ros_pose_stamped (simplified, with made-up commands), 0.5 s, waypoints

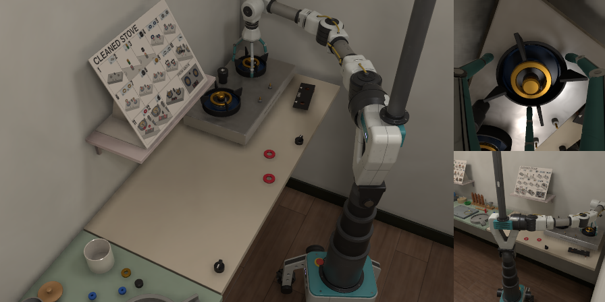R 424 -760 95, 0 0 -100, -91 42 0, 161, tips 0 -87 199, 75 44 199, -75 44 199. Base. Camera 458 1172 1434, 3 -71 -70, -100 -4 0
pose: {position: {x: 0.4241, y: -0.7601, z: 0.0950}, orientation: {x: -0.538, y: 0.843, z: -0.002, w: 0.001}}
gripper: {position: 0.1614}
thumb: {thumb_x: 0.0000, thumb_y: -0.0870, thumb_z: 0.1993}
index: {index_x: 0.0753, index_y: 0.0439, index_z: 0.1995}
middle: {middle_x: -0.0753, middle_y: 0.0439, middle_z: 0.1995}
base: {forward: 0.0000, left: 0.0000, turn_left: 0.000}

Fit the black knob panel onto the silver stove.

pose: {position: {x: 0.4244, y: -0.7598, z: 0.1109}, orientation: {x: -0.538, y: 0.843, z: -0.002, w: 0.001}}
gripper: {position: 0.1609}
thumb: {thumb_x: 0.0000, thumb_y: -0.0871, thumb_z: 0.1992}
index: {index_x: 0.0756, index_y: 0.0440, index_z: 0.1993}
middle: {middle_x: -0.0750, middle_y: 0.0436, middle_z: 0.1996}
base: {forward: 0.0000, left: -0.0001, turn_left: 0.000}
